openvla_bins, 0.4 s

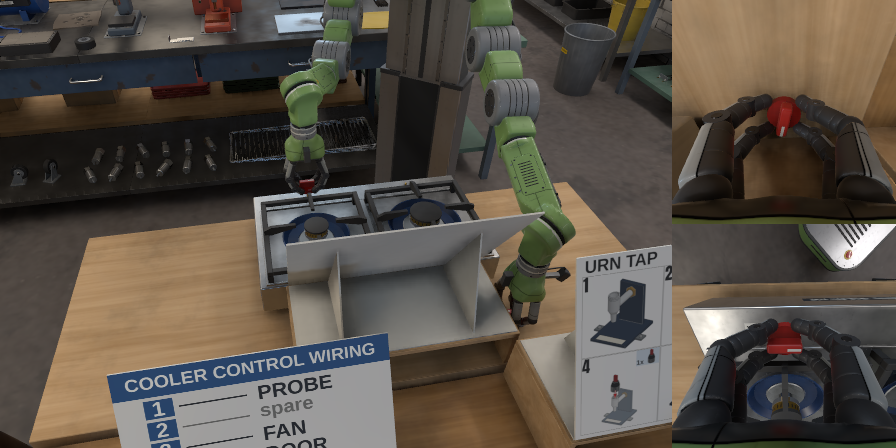R -74 -98 1239, 1 75 66, 98 -13 13, 13, tips 19 -13 146, 18 15 145, -18 17 145, -18 -15 145. L 381 199 1074, -4 75 66, 9 66 -74, 25, tips 19 20 147, 18 -21 146, -18 -19 147, -18 20 147. Base. Camera 880, -1 -75 -66

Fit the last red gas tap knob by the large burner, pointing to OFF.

128 128 128 128 128 128 0 128 128 128 128 128 128 128 128 128 128 128 128 128 128 128 128 128 128 5 128 113 120 128 149 117 128 149 116 128 106 116 128 128 128
